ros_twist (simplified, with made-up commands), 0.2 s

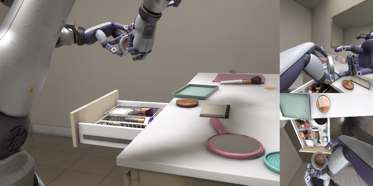R 539 -71 383, 33 93 -16, -12 -13 -98, 51, tips 17 1 137, 27 101 138, 6 36 98, -11 31 88. L 560 -23 377, 30 -77 -56, -81 9 -58, 35, tips 16 -10 137, 26 -91 138, 6 -32 79, -11 -28 71. Camera -147 -676 427, 74 63 -23, 64 -77 -4

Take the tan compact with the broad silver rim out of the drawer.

right_twist: {linear: {x: 0.001, y: 0.003, z: -0.003}, angular: {x: 0.02, y: -0.02, z: 0.02}}
right_gripper: {position: 0.052}
right_thumb: {thumb_x: 0.000, thumb_y: 0.000, thumb_z: 0.000}
right_index: {index_x: 0.000, index_y: 0.000, index_z: 0.000}
right_middle: {middle_x: 0.000, middle_y: 0.000, middle_z: 0.000}
right_ring: {ring_x: 0.000, ring_y: 0.000, ring_z: 0.000}
left_twist: {linear: {x: 0.000, y: 0.000, z: 0.000}, angular: {x: 0.00, y: 0.00, z: 0.00}}
left_gripper: {position: 0.019}
left_thumb: {thumb_x: 0.000, thumb_y: 0.000, thumb_z: 0.000}
left_index: {index_x: 0.000, index_y: 0.000, index_z: 0.000}
left_middle: {middle_x: 0.000, middle_y: 0.000, middle_z: 0.000}
left_ring: {ring_x: 0.000, ring_y: 0.000, ring_z: 0.000}
